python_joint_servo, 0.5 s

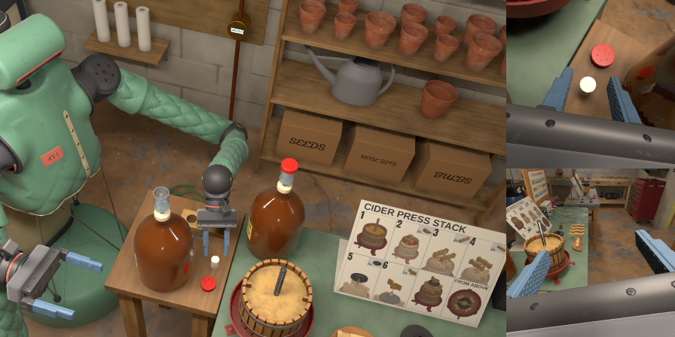R joints 44 30 17 139 -130 95 -2, 621 -379 401, 96 28 -8, 30 -92 24, 110. L joints 50 34 -45 125 -121 79 13, 697 6 69, 39 -59 -70, -83 -56 0, 46. Torso joints 449. Camera 1038 -637 1294, -25 60 -76, 86 49 11
right.servo_j([0.766, 0.521, 0.302, 2.427, -2.266, 1.655, -0.028])
right.gripper.move(0.110)
left.servo_j([0.868, 0.593, -0.779, 2.179, -2.105, 1.373, 0.228])
left.gripper.move(0.046)
torso.move(0.449)

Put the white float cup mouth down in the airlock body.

left.servo_j([0.838, 0.592, -0.797, 2.168, -2.137, 1.342, 0.213])
